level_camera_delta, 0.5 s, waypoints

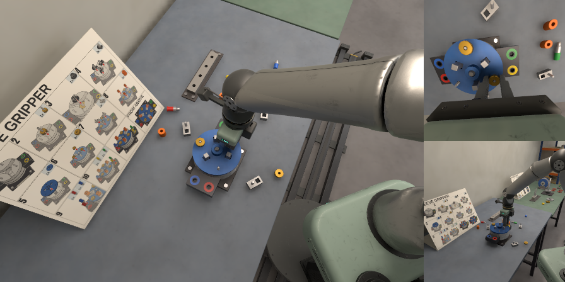R 59 587 256, 0 100 0, 48 0 88, 23. Base. Camera 686, 1 92 39, 100 -1 0

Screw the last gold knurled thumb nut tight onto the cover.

R500495500500500500515 B500500500
